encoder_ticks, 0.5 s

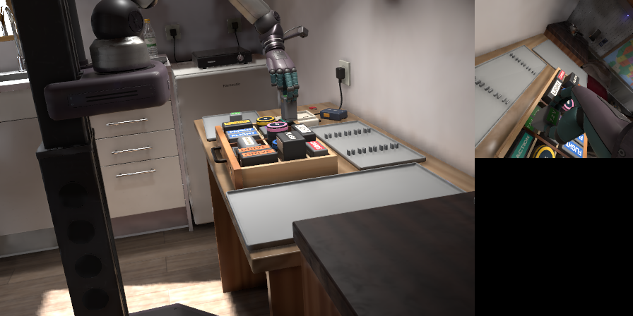R joints -48 56 -22 84 -14 63 131, 509 171 905, 0 0 -100, -1 -100 0, 35, tips 15 22 124, 23 72 126, 6 72 125, -10 42 56, -22 42 51. Torso joints 749. Base. Camera 68 -1181 1195, 19 93 -31, 97 -23 -10
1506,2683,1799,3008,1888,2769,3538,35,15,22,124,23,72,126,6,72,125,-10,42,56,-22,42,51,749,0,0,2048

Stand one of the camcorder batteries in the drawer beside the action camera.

1520,2707,1799,2991,1910,2777,3558,20,16,37,121,22,64,124,6,65,123,-11,42,56,-22,42,51,749,0,0,2048
